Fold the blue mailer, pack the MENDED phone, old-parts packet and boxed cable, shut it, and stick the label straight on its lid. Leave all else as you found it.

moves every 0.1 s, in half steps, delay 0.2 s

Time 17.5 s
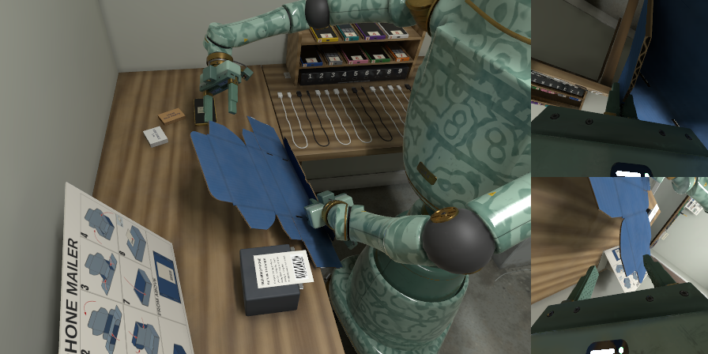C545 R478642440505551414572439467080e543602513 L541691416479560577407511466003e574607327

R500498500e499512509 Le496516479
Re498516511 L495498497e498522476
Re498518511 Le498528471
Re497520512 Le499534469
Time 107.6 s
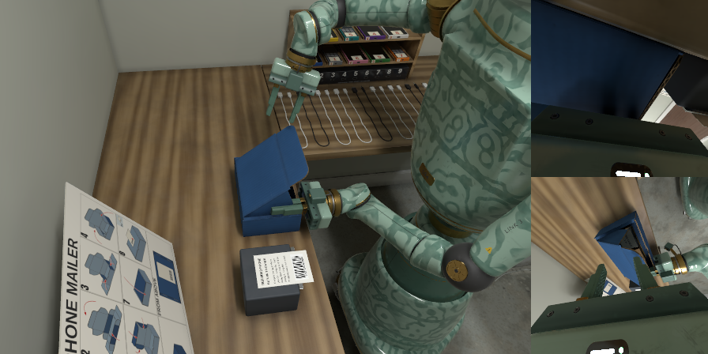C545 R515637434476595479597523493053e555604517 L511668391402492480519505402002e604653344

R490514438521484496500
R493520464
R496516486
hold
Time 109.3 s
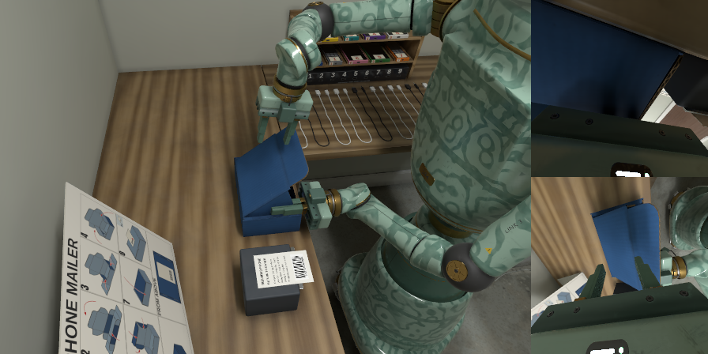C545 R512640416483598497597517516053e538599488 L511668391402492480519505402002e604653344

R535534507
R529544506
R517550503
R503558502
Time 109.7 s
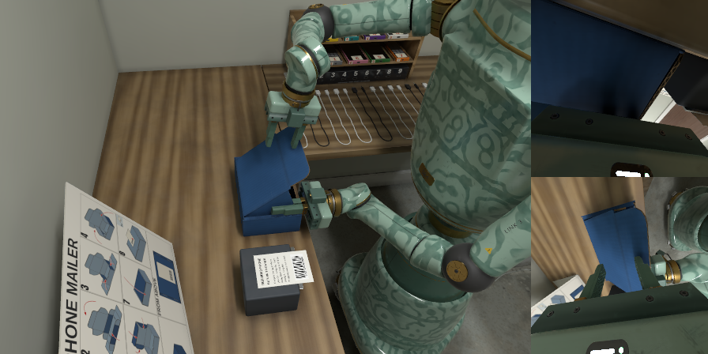C545 R518645418482598497597518515052e540602490 L511668391402491480519506402002e604653344

R488556500502500501500
R478548499501500514500
R471536497496498530480
R474522497495498541500
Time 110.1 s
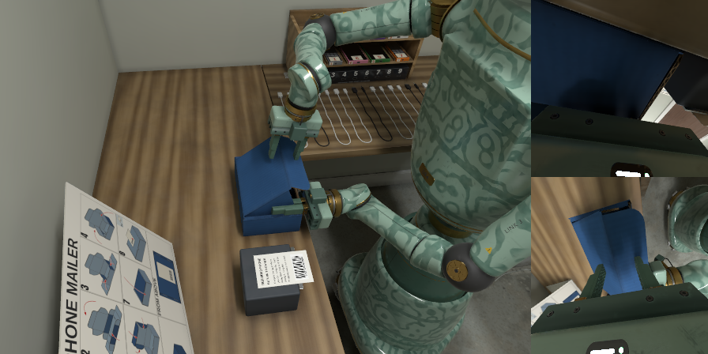C545 R519655418482598497597518515052e542608491 L511668391402491480519505402002e604653344

R480510498494500543500e522538513 L503502499
R491510499497500526500
L503502499501500503510
L503500499501500503509
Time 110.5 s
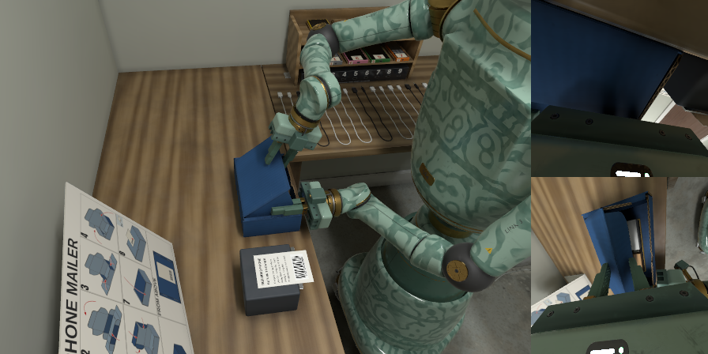C545 R514659417458590493589543514034e546616493 L511668391402492480520505402002e604653344

L505504499
L518502501500498500500
L538504506502500497500
L571502502503504490500
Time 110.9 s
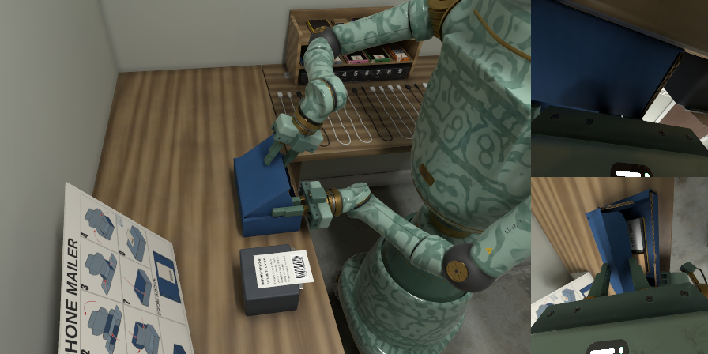C545 R514659417454589492588546514034e547617493 L511668391402492480520506402011e604654344

R499504502501500503500 L589494490502512480500e556508436
R503512502499500513500 L583484458500524468503e549488380
R510524503498502524496 L565472432494536459505e534460344
R516538505497502529490 L548462438470538460500e508444356
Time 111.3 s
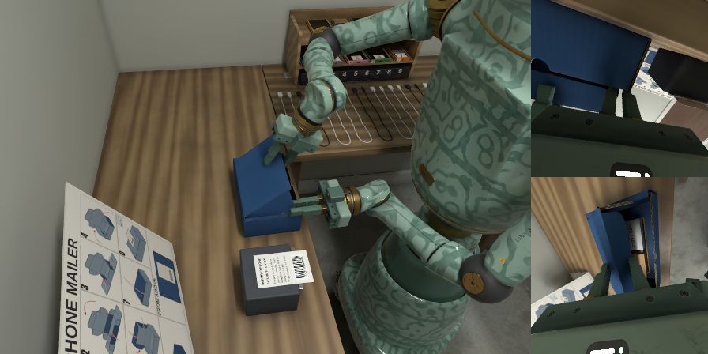C545 R513660417454588492587547514034e547617493 L524668391401501483517506402012e613656338

R520544505497500526507 L531456455445538463504e479436393
R521534503499500502500 L515456474428536469500e459446435
R517520503503500474507 L505460487421534477504e447458467
R515512502506500457500 L502464489417532479500e442466489
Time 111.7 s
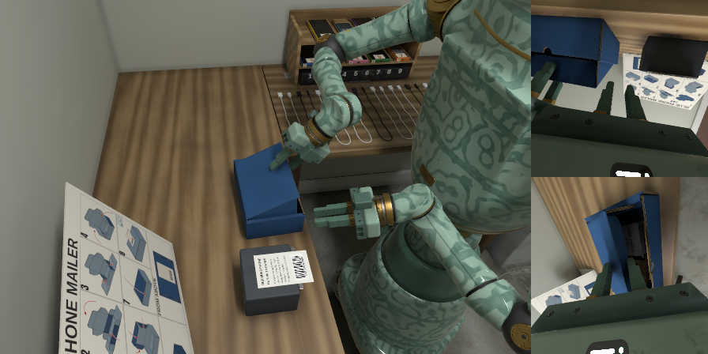C545 R516666417438578490577562512040e552624496 L535661379405529505490485402021e616646309

R517508503507500448507 L499466486414530480503e441468498
R519510504508500447500 L500472472415530483500e450466494
R519514504508502447508 L503482455417530484500e463462481
R515520502507502453500 L506500430427526485500e488452458
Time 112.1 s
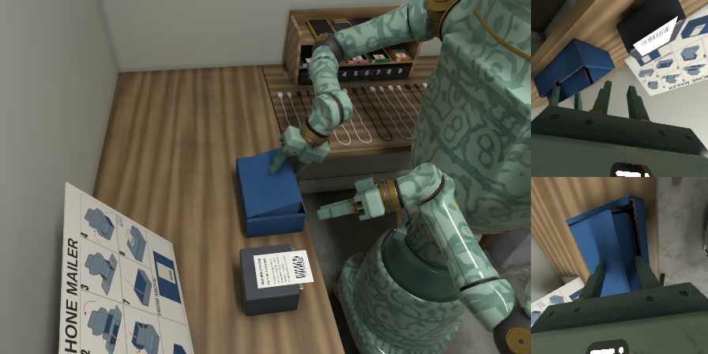C545 R520669418460591493590541515055e549621494 L536654376412548504463437431028e604638305

R511522502506500462500 L508514414443520487500e509446441
R508522502503500474500 L508516426459514490500
R504520500502500485500 L506510450474508494500
R502514501502500492500 L503506474486504496500
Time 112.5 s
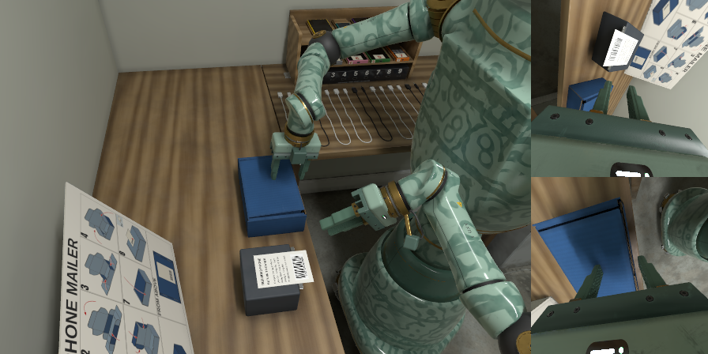C545 R523672418493600499598508516063e546618490 L538653363418556493446418480028e601628296

R502514501503500495503
R502514501502500497500
L497500501
hold
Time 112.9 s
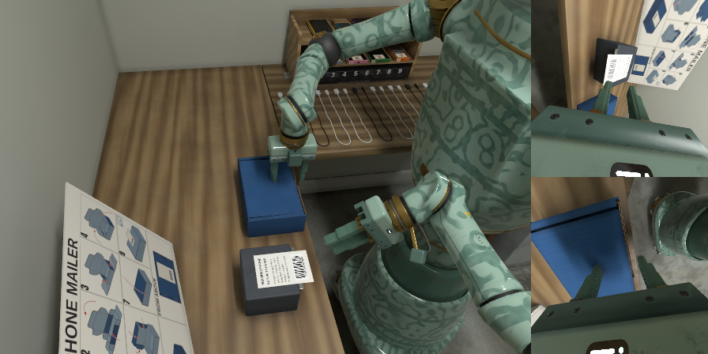C545 R523673418499600500599501516064e546618488 L539655356419558489443418493028e604623292

hold
hold
hold
L496500500
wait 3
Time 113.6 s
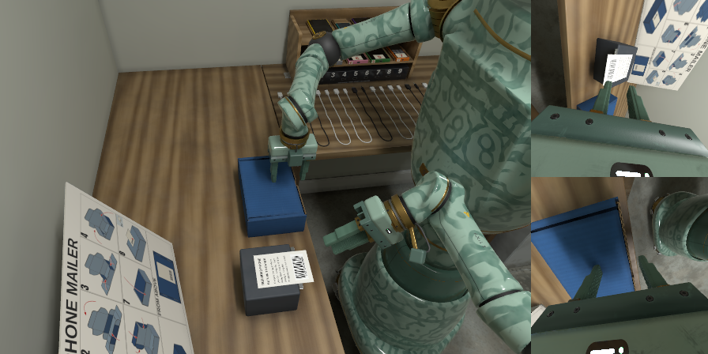C545 R523673418498600499599502516065e546618488 L539655356419558489443418492028e603624292

R501504503 L494512499498500511500
R499492502500502496500 L492526498497498526500
R493472500498516499500 L491542495494498545500
R485454498496534502494 L490552497492498560496e522538522
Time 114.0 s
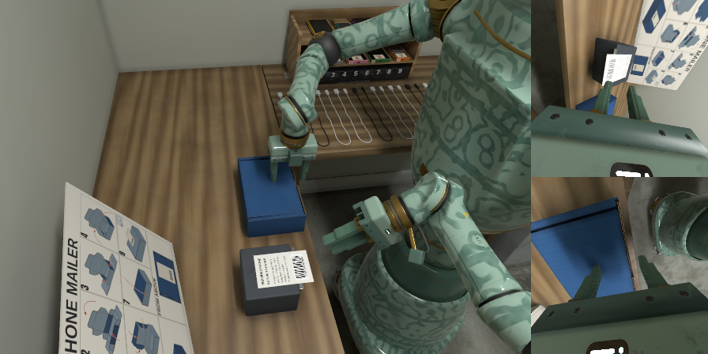C545 R523673418499600500599501516066e546618488 L538655356417555489445417493028e604624292

R479458497495550504500 L489554498491500559500
R471468497495562504493 L485546498492502549500
R469476498493568505500 L474530497496502530500
R470476496491570507495 L467512497498500515500
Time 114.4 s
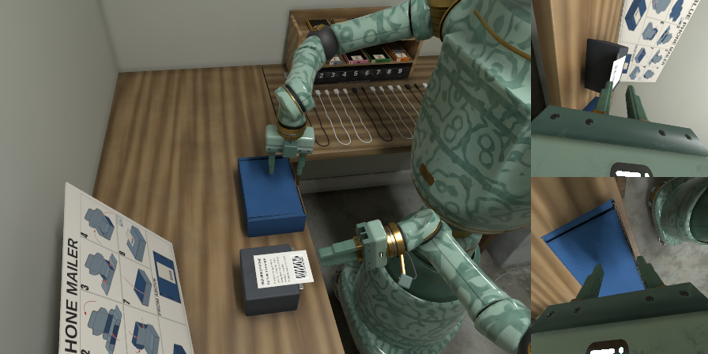C545 R520666418498600498600502493060e543613489 L535666355403520485480402497024e608632297

R470478496491570507500 L467504497
R468478495491570507495 L473502496500500500476
R467478497493570508500 L483500497
R469478498494568506496
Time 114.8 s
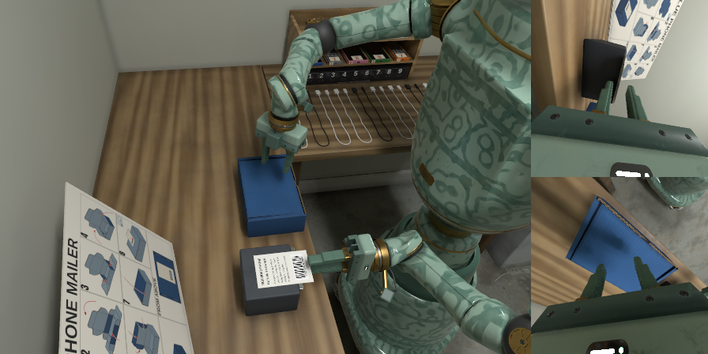C545 R514661417492600495583504445050e542609489 L529670354401505486495400499024e606635301

R471478497493568505500e493488491 L498500499
R470478499491566507495 L498498499
R475482499493554505500 L498484499
R482488499495540504500 L500468500e492486490
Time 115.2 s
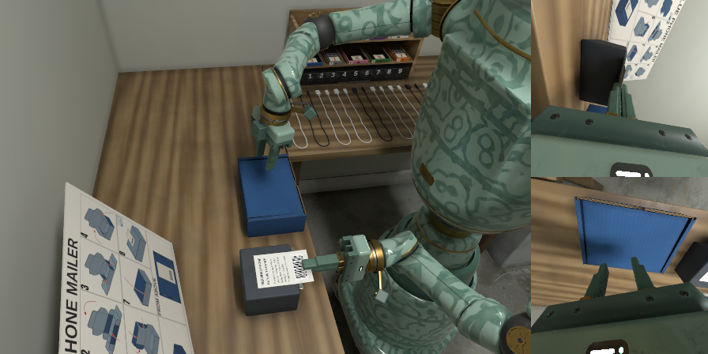C545 R507656417486599496545503411041e540605487 L527670354401505486495400499000e605635301

R491492499498522503500 L500454504
L501446514
R502498501500500500500 L496454542
L490470573
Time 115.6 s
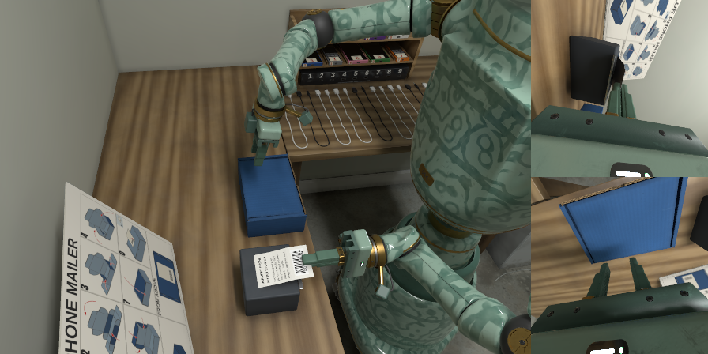C545 R503654416483598497515500401036e539603486 L527664354401505486495400499000e604632299

L487486601e461540579
L484496618e458542600
L485498625e462540612
L486498626500498500500e468534618
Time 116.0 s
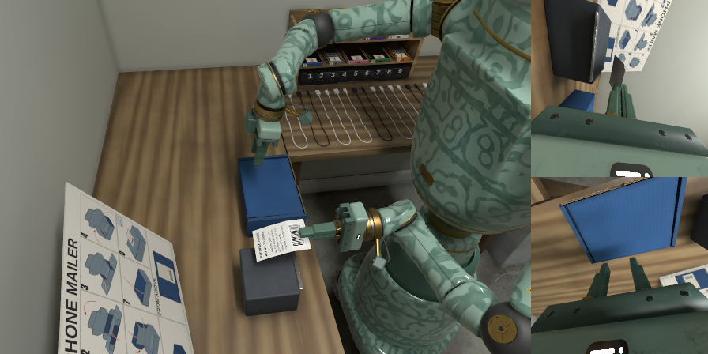C545 R503654416483598497515500401036e539603486 L525657368401505486495400499000e599637308

L487500625e474526619
L486506624e480516621
L486514619e485506616
L488522611e490498612
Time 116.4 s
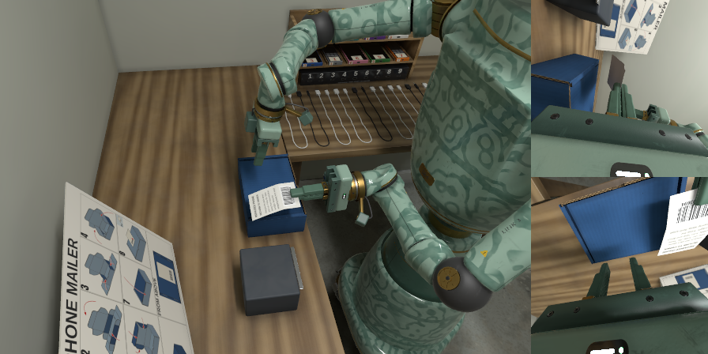C545 R503654416483598497515500401036e539603486 L521657395401505485495400499000e592645334

L491522583
L495516553
L498508524
L500502507
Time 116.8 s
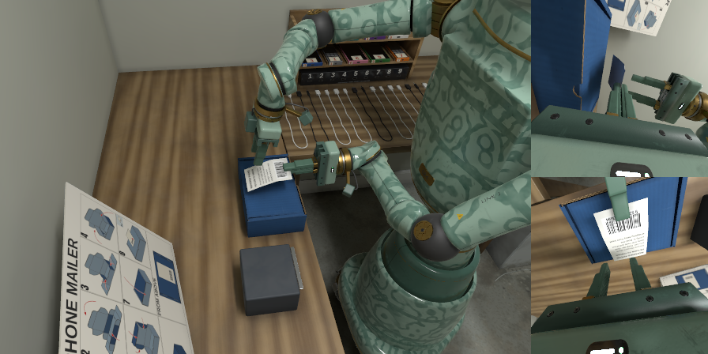C545 R503654417483598497515500401036e539603486 L518661418401504484496400499000e589645357

hold
hold
hold
hold
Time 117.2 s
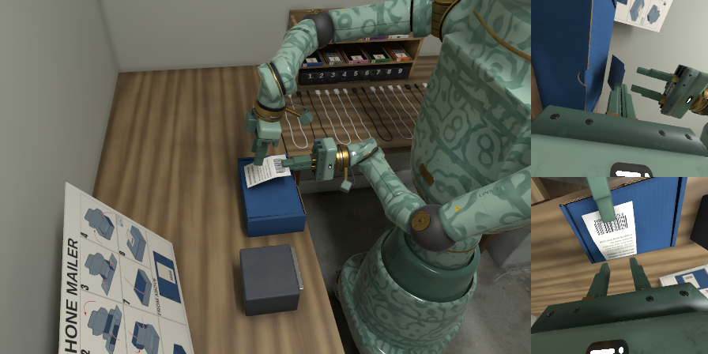C545 R503654416483598497515500401036e539603486 L518662421401504485496400499000e590644361

hold
L503498499
hold
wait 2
R498512499 L497510498
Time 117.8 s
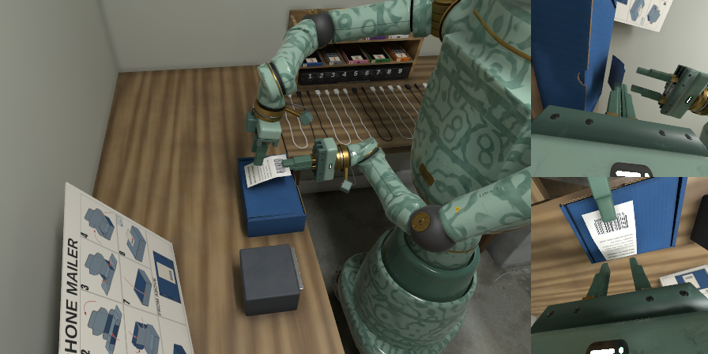C545 R503654417483598497515500401036e539603486 L518661421401505485495400499000e590645360

R497528498 L492522498
R492550498 L496528500
R489560498 L500524500
R493556500 L502516501
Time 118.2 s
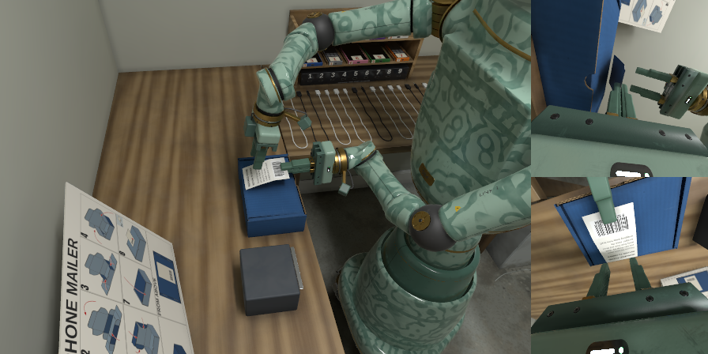C545 R502658416483598497515500401036e539605485 L517665421401505485496400499000e590645361

R496540500
R498528499
R500524500
R500520500
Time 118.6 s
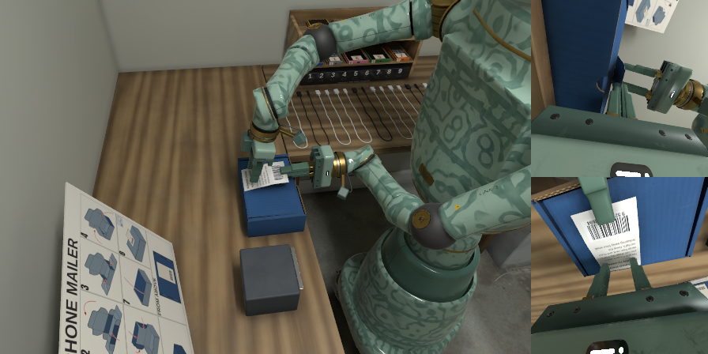C545 R500669416483598497515500401036e541611483 L517667421401504485496400499000e591645362

R502518501
hold
R502508501 L501498498500500500512
hold
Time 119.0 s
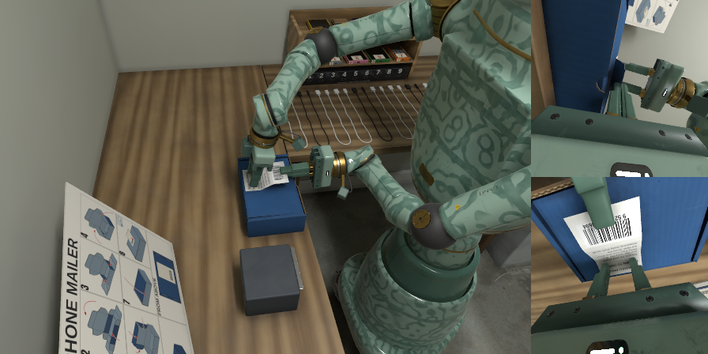C545 R500672416482598497515500401036e542613483 L517667421401505485495400499000e591645362

hold
hold
L504500500
L523498504500508500500
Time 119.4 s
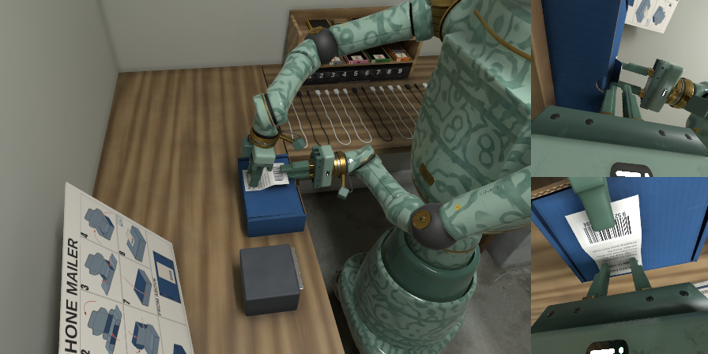C545 R500672416482598497515499401036e542613483 L517667421401505485495400499012e591645362

L544496507500520500500
L559500509500530500500e500506440
L564512510500534500500e497500438
L547538507500534500500e494494448
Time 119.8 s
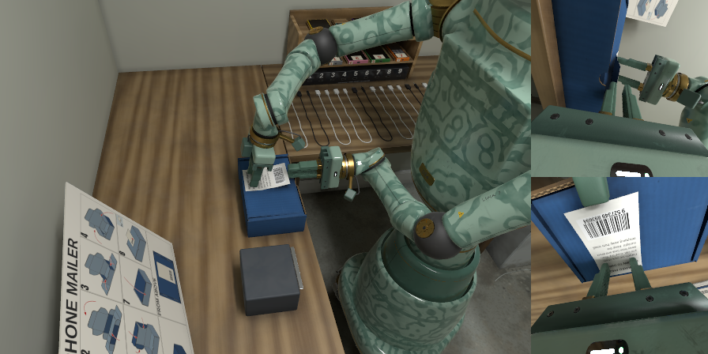C545 R500672416482598497515499401036e542613483 L524667422400505495495400499012e591646357

L521556503500532500500e487490462
L502560501500528500500
R504508500 L491550499500522500500
R513508501 L485530498500514500500
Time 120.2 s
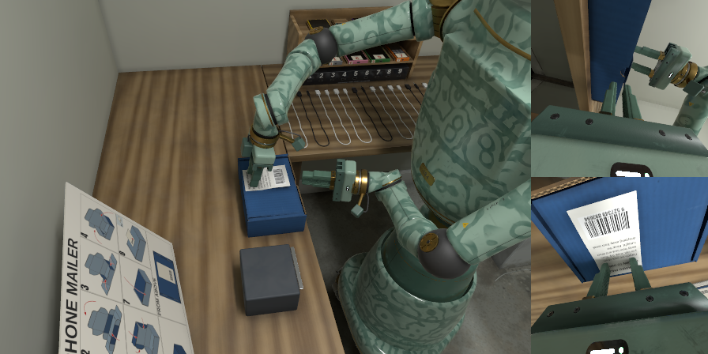C545 R500672416482598497515499401036e542613483 L532676423402505518495400501012e590645347

R526508503 L485512498500508500500
R540508507 L491502499
R551510509
R553510508
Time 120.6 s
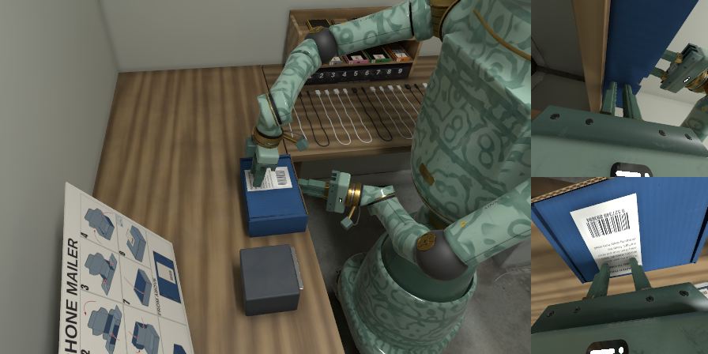C545 R503672416482598497515499401036e542613484 L529681423404505528496400501013e588644345

R553510508 L497500498
R555510509
R553508508
R547508507
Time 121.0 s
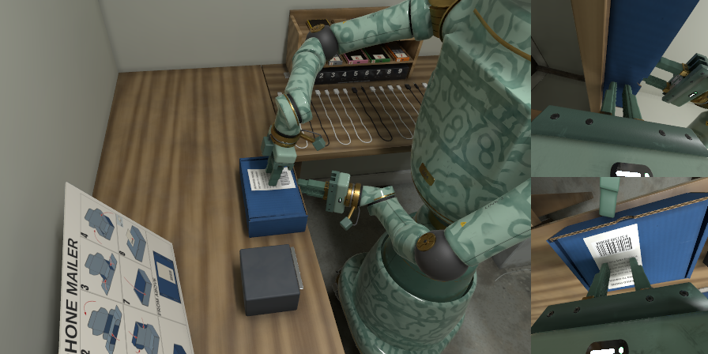C545 R513672418482598496515499401036e544614489 L529681423404505528495400501012e588643344

R538506506 L498498499
R523492504 L511496502500506500500
R511472504 L523490497500510500500
R500438516 L531476472500512500500
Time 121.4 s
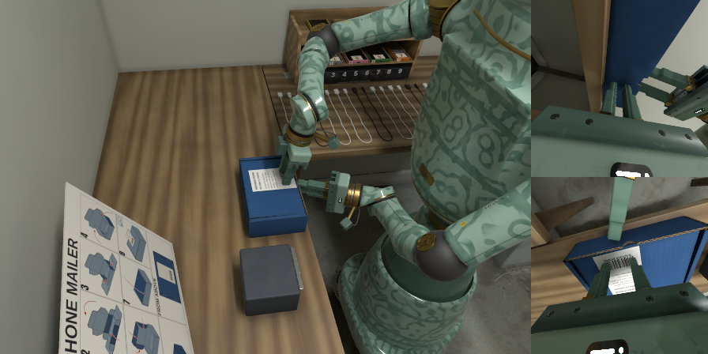C545 R521673419482598497515499401036e545615492 L529681422404505528495400501012e588643344

R499416534 L531462444500514500500e486470417
R496416567 L527452423500512500500e485454399
R494432594 L521448413500510500500e494448395
R494442605 L519448412501510503500e501446399
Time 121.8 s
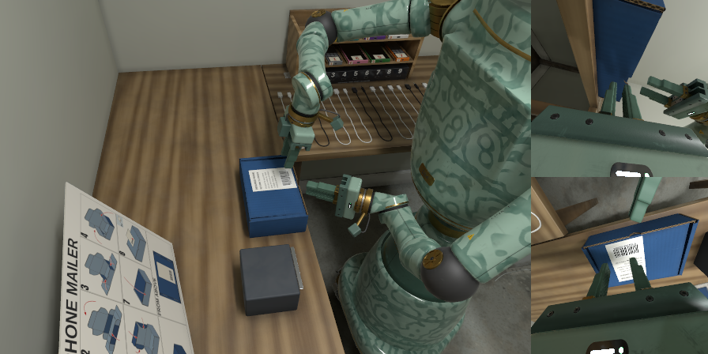C545 R522659424482598497515500401036e544608497 L535676415407506537495400502012e586640333

R496450597 L518454422501508503500e507448413
R496462574 L513466443502506501500e508460440
R497474549 L508476463
R499488525 L505490484
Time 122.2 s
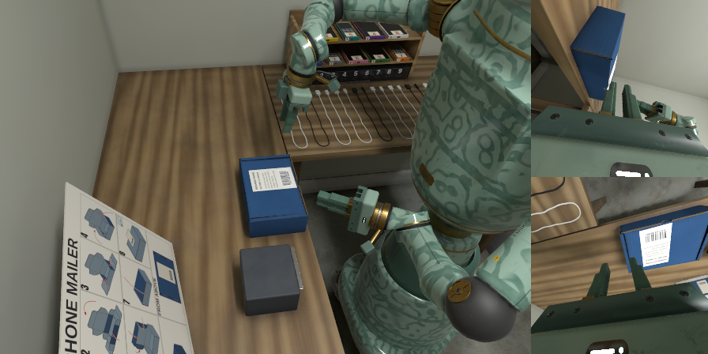C545 R520648445482598497515500401036e551599514 L539666397410506543495400502012e586629312

L500496496
hold
hold
R501496503500500500503 L513490486499500502504
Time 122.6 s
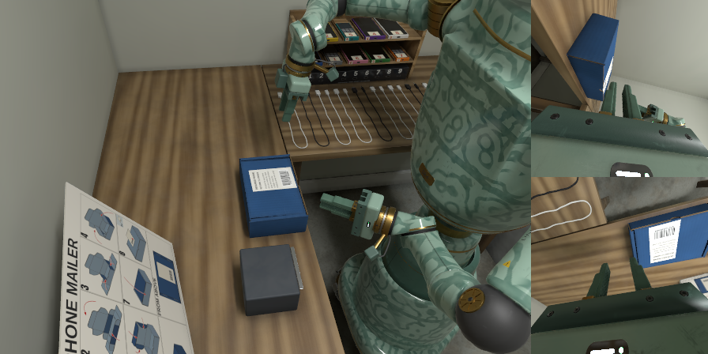C545 R520646449483598497516500401036e554596519 L540664394410505544495400502012e587625307

R501490510500500500512 L526478471499500502524
R503482518 L543464446500500500500
R503478523500500500512 L554454432500500500524
R503480518 L546458441e553468436
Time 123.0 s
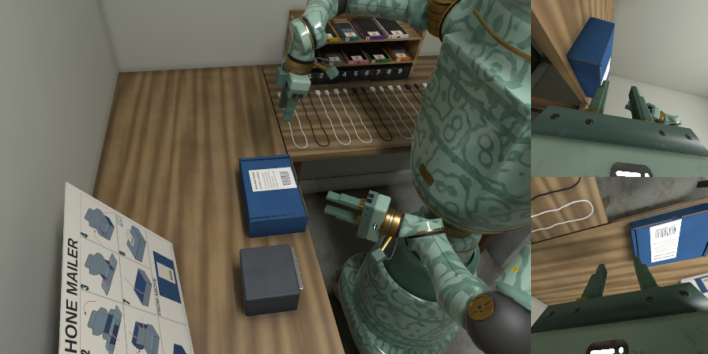C545 R520644451483598497516500401048e555595520 L544661390410505544495400502036e589624304

R502486513 L532470461e551482453
R500494507 L516484481
hold
hold
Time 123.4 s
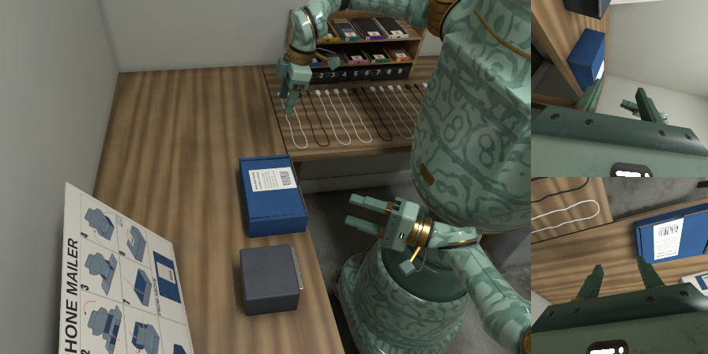C545 R520641454483598497516500401060e557593523 L552654379410506544495400502060e599618291

hold
L501500498
hold
hold
hold
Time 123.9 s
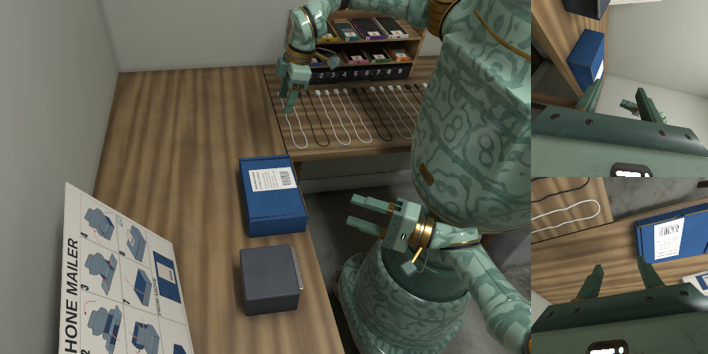C545 R520641454483598497516500401060e557593523 L553653379410505544495400502060e600618290

hold
hold
hold
hold
